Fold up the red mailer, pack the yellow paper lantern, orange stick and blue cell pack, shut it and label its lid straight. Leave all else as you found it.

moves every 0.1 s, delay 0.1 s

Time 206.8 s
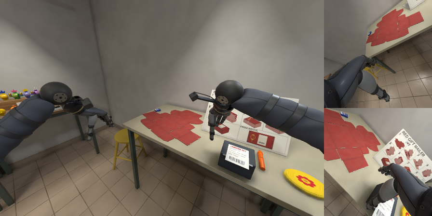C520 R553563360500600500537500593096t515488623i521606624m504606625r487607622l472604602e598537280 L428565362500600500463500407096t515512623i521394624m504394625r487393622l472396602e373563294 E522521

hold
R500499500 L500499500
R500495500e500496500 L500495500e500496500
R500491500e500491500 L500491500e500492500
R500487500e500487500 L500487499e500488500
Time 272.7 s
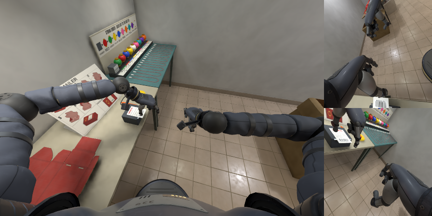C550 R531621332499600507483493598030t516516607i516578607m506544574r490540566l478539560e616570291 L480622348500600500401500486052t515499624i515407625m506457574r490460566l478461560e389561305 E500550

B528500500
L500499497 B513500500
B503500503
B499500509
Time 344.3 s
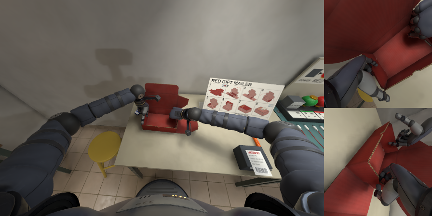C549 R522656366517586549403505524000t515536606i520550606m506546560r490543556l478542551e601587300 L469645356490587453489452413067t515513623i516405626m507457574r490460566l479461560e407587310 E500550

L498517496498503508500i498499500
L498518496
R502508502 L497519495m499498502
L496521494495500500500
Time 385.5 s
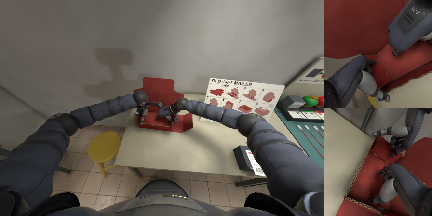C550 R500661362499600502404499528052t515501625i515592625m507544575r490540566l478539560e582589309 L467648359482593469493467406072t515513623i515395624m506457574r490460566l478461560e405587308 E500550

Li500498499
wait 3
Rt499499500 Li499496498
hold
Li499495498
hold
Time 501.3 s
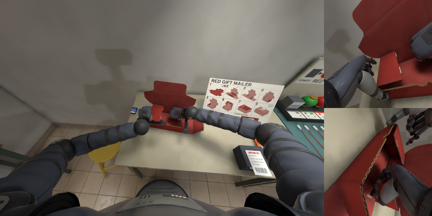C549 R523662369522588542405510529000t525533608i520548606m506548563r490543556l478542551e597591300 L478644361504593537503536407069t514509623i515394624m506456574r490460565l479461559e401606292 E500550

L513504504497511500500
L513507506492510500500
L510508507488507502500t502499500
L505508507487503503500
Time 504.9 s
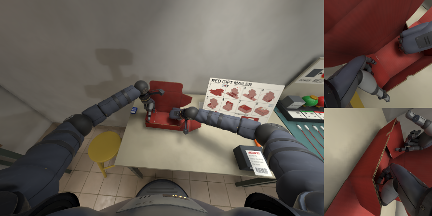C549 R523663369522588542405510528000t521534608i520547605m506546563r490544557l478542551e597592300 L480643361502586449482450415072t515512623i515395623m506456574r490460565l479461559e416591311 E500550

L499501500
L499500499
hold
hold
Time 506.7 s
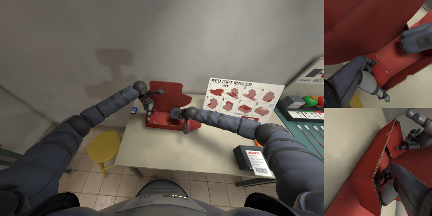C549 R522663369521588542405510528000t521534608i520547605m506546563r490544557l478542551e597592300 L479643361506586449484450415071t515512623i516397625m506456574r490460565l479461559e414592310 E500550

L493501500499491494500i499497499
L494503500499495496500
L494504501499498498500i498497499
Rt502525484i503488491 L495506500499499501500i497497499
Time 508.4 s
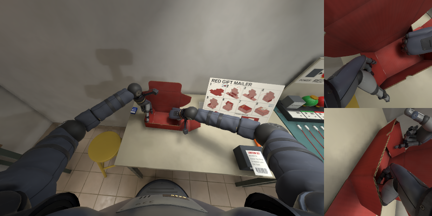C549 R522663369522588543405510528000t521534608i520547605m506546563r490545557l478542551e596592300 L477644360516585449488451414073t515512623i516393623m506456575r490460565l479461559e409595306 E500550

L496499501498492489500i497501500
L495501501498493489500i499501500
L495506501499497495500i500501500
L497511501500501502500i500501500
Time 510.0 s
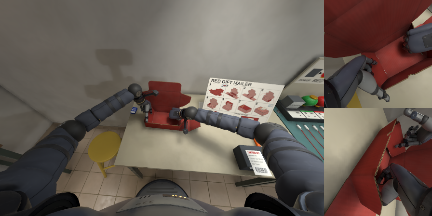C549 R522663369523588543404511527000t521534608i520547605m506546563r490544557l478542551e596592301 L476644360512587451487453413071t515512623i518396625m506457574r490460565l479461559e409595306 E500550

R500500503 Li492494496
L496507500497499502500
R502500502 L496506499
hold
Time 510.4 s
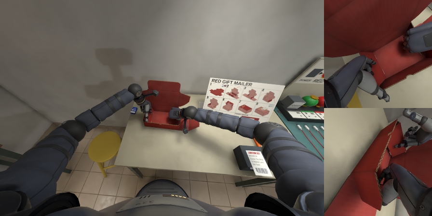C549 R522662369523588542404512527000t522534608i520547605m507546563r490545557l478542551e596591301 L476645360511586450487452413072t515512623i514394623m506456575r490460565l479461559e409595306 E500550

hold
R502501502 Li495496498m500500499
R502505502
R502510502 Li496497498m500501499
R503513502
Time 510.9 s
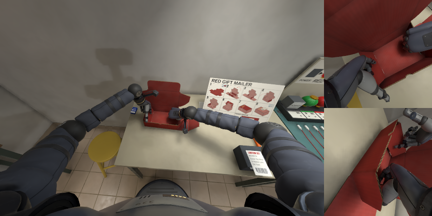C549 R522663369523587543404512527000t522534607i520547605m507546563r490545557l478542551e596591301 L476645360511586450487451414074t515512623i514391622m506455575r490460565l479461559e409595306 E500550

R504516501i502489492 Li496500499
R505519501t499524484i503487490 Li496502500
R505520501 Li496503501
R505519500 Li496504501
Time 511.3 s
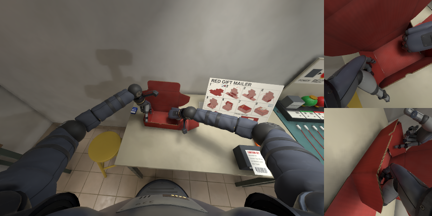C549 R521663371523587544404511527000t522534607i520547604m507546563r490545557l478542550e595592302 L475645360511586450487452413074t515512623i515389621m506456574r490460565l479461559e410595307 E500550

Li496505501
Li496506501
Li496506502
Li496507502
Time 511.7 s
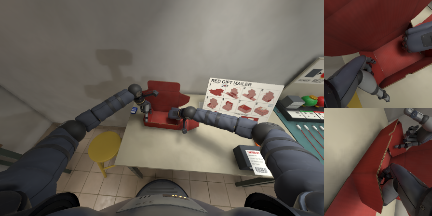C549 R521663370523587543405512527000t521534607i520547604m506546563r490545557l478542550e595592302 L475645360511586450487452413074t515512623i515391622m506456574r490460565l479461559e410595307 E500550

Li497508502
Li497508502
L498503502499500502500i497507501
L499500502499504504500i497506501
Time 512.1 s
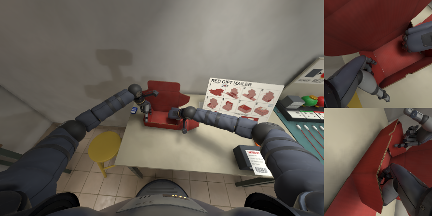C549 R521663370523587543405512527000t521534607i520547604m506546563r490545557l478542550e595592302 L475645360511586450487451414071t515512623i515396624m506456574r490460565l479461559e410595307 E500550

L499497502500507507500i497506501
R506518500 L499496503500508508500i497505501
L499497504500509508500i498505501
L497499504500511505500i499504501
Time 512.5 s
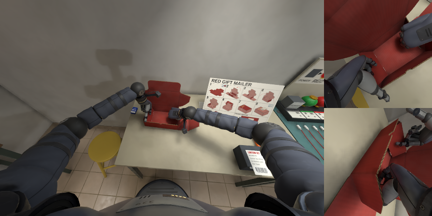C549 R522663370523587543405511527000t521534607i520547604m506546563r490544557l478542550e595592302 L475643360498587450482451415068t515512623i514402625m506456574r490460565l479461559e412593309 E500550

L496501504500513503500i499503501
L495501503500514502500i500503501e498493503
L495501503500514502500e498493503
L495502503500514502500i499502500e498495502
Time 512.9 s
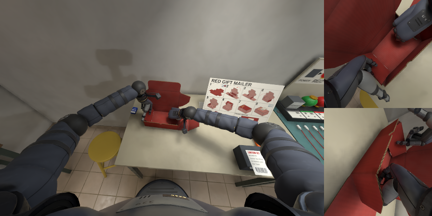C549 R522663370523587543404511527000t521534607i520547604m506546563r490544557l478542550e595592302 L472643360484587453467451419067t515512623i515404626m506456574r490460565l479461559e412590311 E500550

L495502503500514502500i499501500
L495502503500514502500i499500500
L495502503500514501500
L495503504500515501500
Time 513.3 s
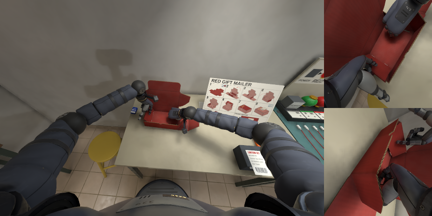C549 R521663370523587543404512527000t521534607i520547604m506546563r490544557l478542550e595592302 L470642361473587459452450428068t515512623i515402626m506456574r490460565l479461559e412588311 E500550

L496503505500516500500i499501500
L496503505500516500500i499500500
L496503505500515500500i500499499
L496503505500515500500
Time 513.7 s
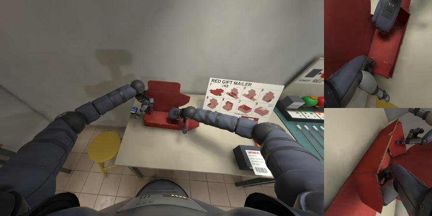C549 R522663370523587543404512527000t521534607i520547604m506546563r490545557l478542550e595592302 L468643362464587467435451441068t515512623i515401626m506456574r490460565l479461559e411587312 E500550

L496503505500516500500i500499499
L496503505500516500500
L496503505500515500500i500501500
L498503505499515500500i500503501
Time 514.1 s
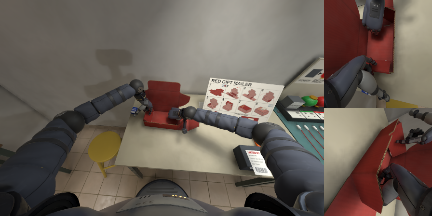C549 R522663370523587543405512527000t521534607i520547604m506546563r490545557l478542550e595592302 L466643363457588478423452458070t515512623i515399624m506456574r490460565l479461559e411587312 E500550

L499504506499516500500i500505501
L499504506500516500500i500506502
L499503506500515500500i500506502
L499503507499515500500i500506502
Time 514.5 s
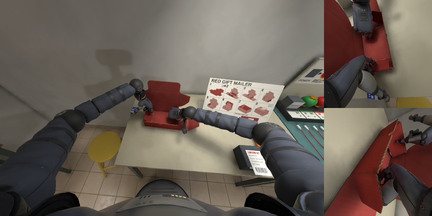C549 R522663370523587543405512527000t521534607i520547604m506546563r490545557l478542550e595592302 L465643365454588489415453478069t515512623i515400625m506456574r490460565l479461559e411586313 E500550

L498504507499516500500i501507501
L498504506500516500500i501506501
L498504506500513500500
L498504504499507500500
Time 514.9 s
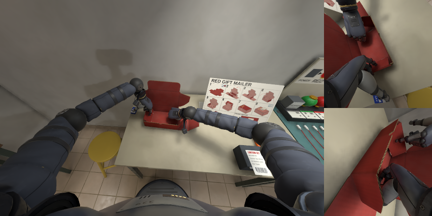C549 R521663370523587543404512527000t521534607i520547604m506546563r490545557l478542550e595592302 L465644367454589500411454499068t515512623i515402625m506456574r490460565l479461559e412585313 E500550

L499503503499502501500
hold
Li502506502
Li502507502
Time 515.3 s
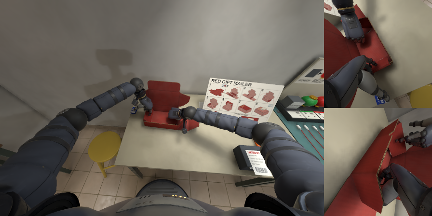C549 R521663370523587543404512527000t521534607i520547604m506546563r490545557l478542550e595592302 L465644368454589502411454503068t515512623i515402625m506456574r490460565l479461559e413585314 E500550

hold
hold
L498504502i501506501
hold
Li502505501
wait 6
Li499492498
hold
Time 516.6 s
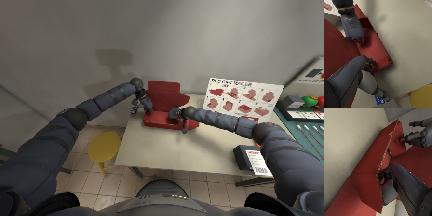C549 R521663370523587543405512527000t521534607i520547604m506546563r490545557l478542550e595592302 L465644368454589502411454502068t515512623i516402626m506456574r490460565l479461559e413585314 E500550

Li500494498
hold
hold
hold
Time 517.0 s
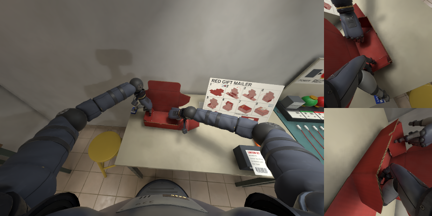C549 R522663370523587543405512527000t521534607i520547604m506546563r490544557l478542550e595592302 L464644368453588502412453502072t515512623i515394623m506456574r490460565l479461559e413585314 E500550

hold
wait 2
Lt500496501i500505502
L499503504500501498500t500498501i500504502
L498504505500501497500t500496501i500506502
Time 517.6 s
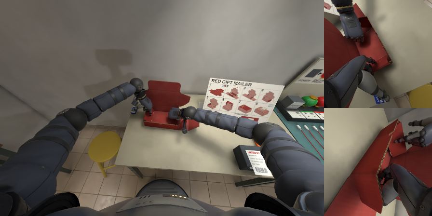C549 R522663370523587543404511527000t521534607i520547604m506546563r490544557l478542550e595592302 L464644368453588502412453502071t515511623i515394623m506456574r490460565l479461559e413585314 E500550

L498505504499501497500i500506502
L500506504499501496500t500497501i499501500
L500506504499501496500t500497501i499503501
L500505503499501496500t500493502i500507502m500500498r500500499l500500499
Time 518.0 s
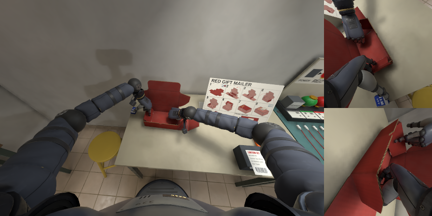C549 R522663370523587543404512527000t521534607i520547604m506546563r490544557l478542550e595592302 L464645368458591502409458504066t515508624i516398625m506456574r490460565l479461559e412586313 E500550

L501506503500501496500m500500497r500500498l500500498
L501506503500500497500t500495501m500500497r500500497l500500497
L501505503499500497500m500500497e497499499
L501506503499501497500m500500497r499499498
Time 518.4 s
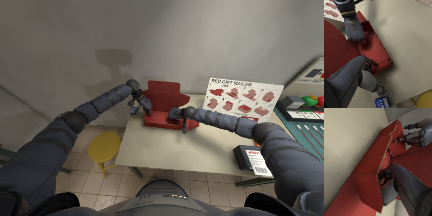C549 R522663370523587543405512527000t521534607i520547604m506546563r490545557l478542550e595592302 L465646368465594503407465505057t515501626i516403626m506456572r491460564l478461557e411588312 E500550

L501506504500501496500t500499500
L502506503499501496500r500499499l500499499
L502505503499501497500
L502505503499501497500i500502500
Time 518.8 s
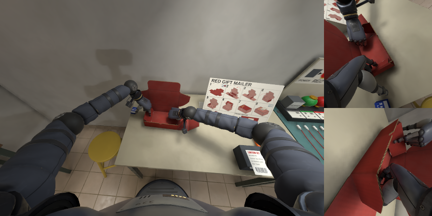C549 R522663370523587543405512527000t521534607i520547604m506546563r490545557l478542550e595592302 L465647368471596502405471507054t515499626i516404627m506456569r490459562l478460556e410588311 E500550

L502505503499500496500l501500500
L502505503500500496500
L502504503500501496500t500499500i500502501
L503504503499501496500t500498500
